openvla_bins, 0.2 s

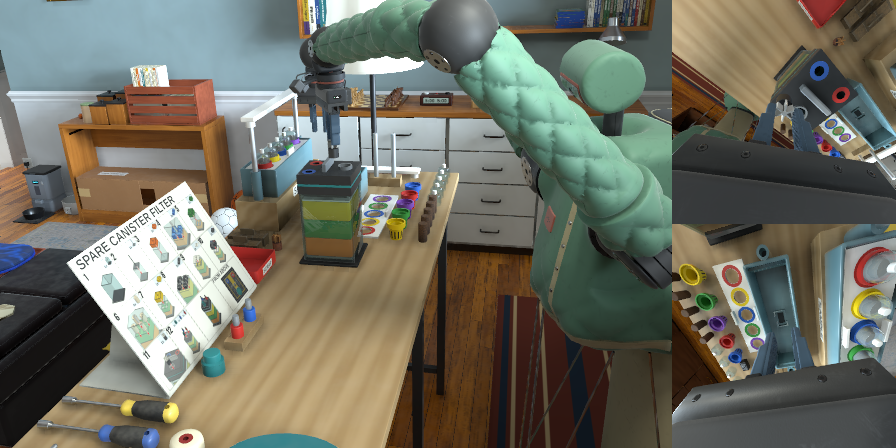R -45 -276 1784, 5 92 39, -97 -5 24, 22. L -6 -201 1460, 6 92 39, -27 -36 89, 24. Base. Camera 717, -5 -92 -39

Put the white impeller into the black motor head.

128 128 128 128 128 128 50 140 118 150 128 127 127 41 128 128 128
